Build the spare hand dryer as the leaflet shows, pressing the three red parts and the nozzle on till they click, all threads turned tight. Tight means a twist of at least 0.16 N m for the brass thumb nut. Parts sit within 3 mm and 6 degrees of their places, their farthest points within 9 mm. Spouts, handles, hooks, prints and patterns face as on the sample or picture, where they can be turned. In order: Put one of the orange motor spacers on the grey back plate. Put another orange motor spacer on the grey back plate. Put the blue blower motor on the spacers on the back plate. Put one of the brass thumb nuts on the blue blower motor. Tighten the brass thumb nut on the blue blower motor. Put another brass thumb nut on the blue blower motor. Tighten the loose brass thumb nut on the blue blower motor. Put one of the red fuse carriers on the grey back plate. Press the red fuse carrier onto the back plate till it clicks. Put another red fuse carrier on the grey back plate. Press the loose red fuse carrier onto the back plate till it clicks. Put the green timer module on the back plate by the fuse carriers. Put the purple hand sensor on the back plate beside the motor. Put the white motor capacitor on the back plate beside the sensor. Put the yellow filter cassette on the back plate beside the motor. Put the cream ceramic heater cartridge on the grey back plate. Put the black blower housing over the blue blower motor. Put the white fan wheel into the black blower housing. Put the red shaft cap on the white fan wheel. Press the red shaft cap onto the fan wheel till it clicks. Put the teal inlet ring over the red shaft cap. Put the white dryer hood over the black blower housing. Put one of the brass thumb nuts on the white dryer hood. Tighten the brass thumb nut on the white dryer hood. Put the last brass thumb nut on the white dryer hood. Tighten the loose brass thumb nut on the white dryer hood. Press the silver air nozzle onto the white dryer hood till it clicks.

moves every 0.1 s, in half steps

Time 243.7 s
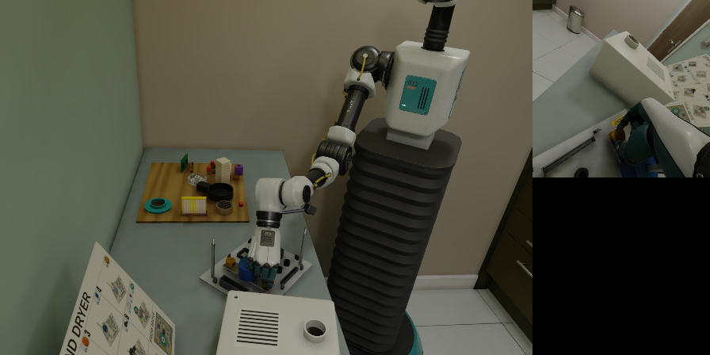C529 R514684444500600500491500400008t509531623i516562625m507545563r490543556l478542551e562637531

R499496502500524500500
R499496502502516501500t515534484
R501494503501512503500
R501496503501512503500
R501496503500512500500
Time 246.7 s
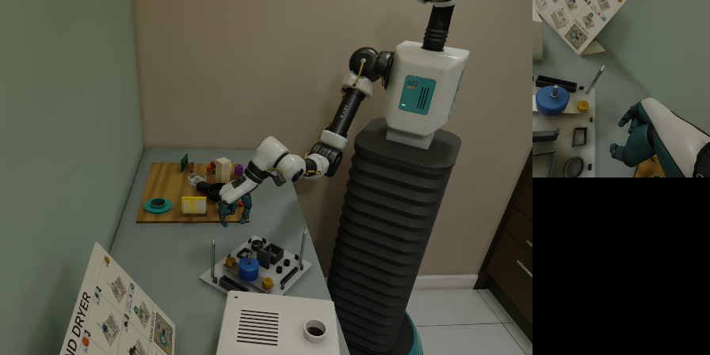C529 R488671488500600500406500465020t515523624i515571625m506544574r490540566l478540559e559650555

R476510546502516501500
R488504525502508501500
hold
hold
hold
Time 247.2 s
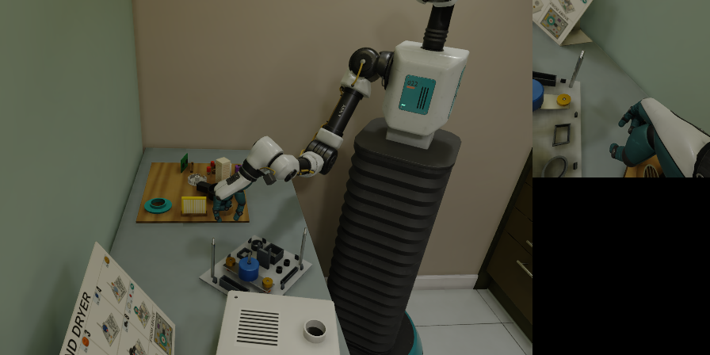C529 R484673494499600501404500472020t515523624i515571625m506544574r490540566l478540559e557651559

hold
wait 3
Rt500499500i500502500m500500501
Rt500492502i501510502m500501512
Rt500480502i504522502m499513534
Rt500471499i504525500m497544547
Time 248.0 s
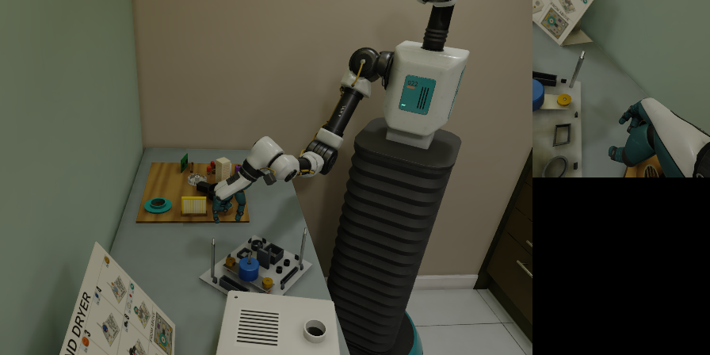C529 R484673494499600501404500472034t514514626i516582627m506544589r490540566l478540559e557651559

Rt501474497i506524497m500557537
Ri505514497m502547517
Ri504507498m502526502
hold
hold
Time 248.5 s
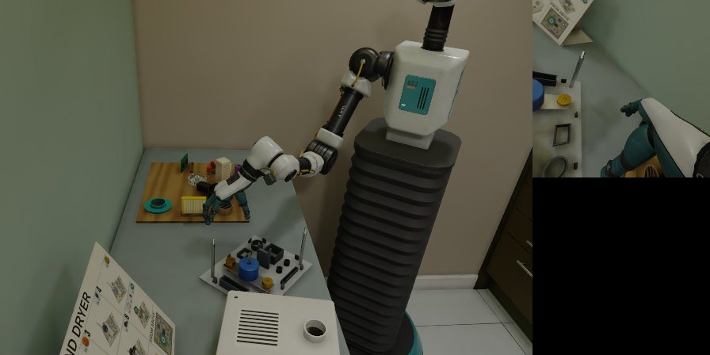C529 R484673494500600501404500472096t515489623i523604625m506605625r490540566l478540559e557651559

B500501499
B501506489
B502515471
B503524454
B504528448
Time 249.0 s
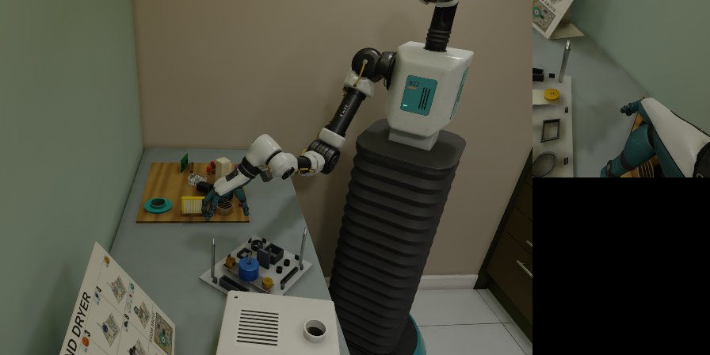C529 R483673502500600501402500479096t515488623i524603625m506606625r490540566l478540559e562651561

B504526452
R502498501 B503518466
hold
hold
hold
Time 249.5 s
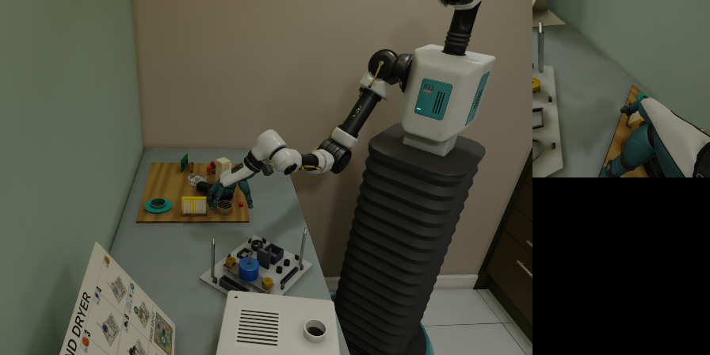C529 R485673511499600501401500488096t515488623i524603625m506606625r490540566l478540559e567651563

hold
hold
hold
hold
hold
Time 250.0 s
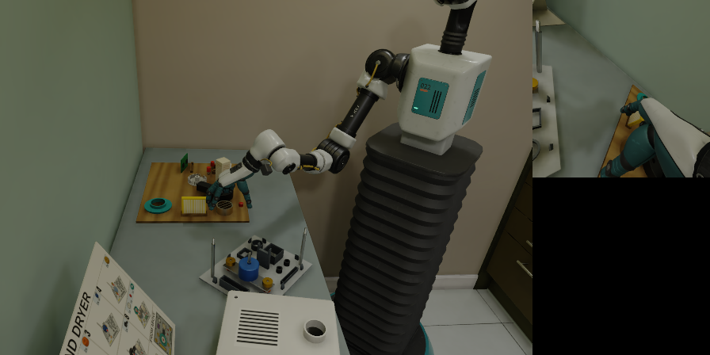C529 R485673511499600501401500488096t515488623i524603625m506606625r490540566l478540559e567651563

hold
hold
hold
hold
hold
hold
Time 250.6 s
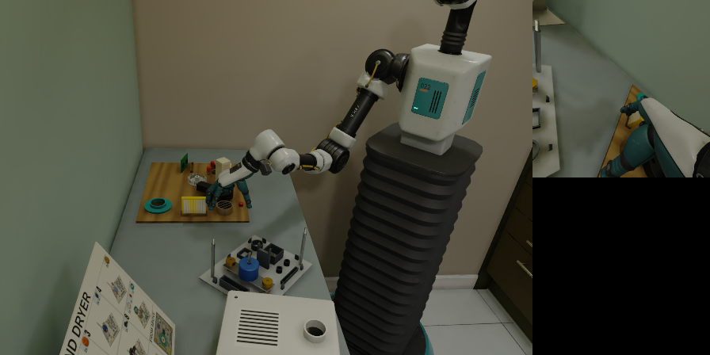C529 R485673511500600501401500488096t515488623i524603625m506606625r490540566l478540559e567651563

hold
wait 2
R505490526500504500500t500517501i500489500m500488500
R509482556500510500500
R514478587500518500500t499514501i500490500m500488500
R514474599500524500500t499512500i500490500m500488500
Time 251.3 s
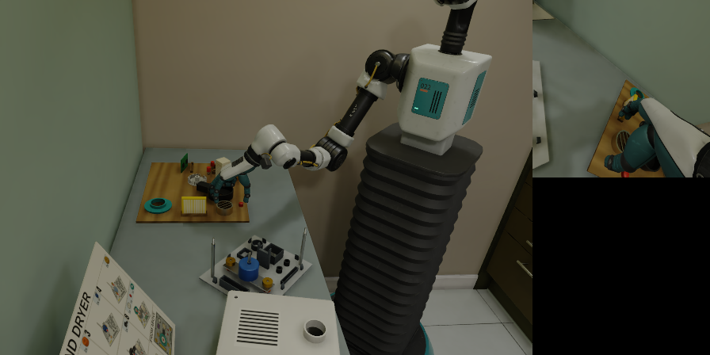C529 R486671520500600501400500495074t515504624i524592625m506594625r490540566l478540559e567652571

R510472608500530500500t500514500i500488500m500488500
R503468611500534500500i500489500m500488500
R492468612500538500500t500510500i500490500m500488500
R480468611500542500500t500509500i500488500m500488500
R472468609501544498500t500508500i500488500m500488500
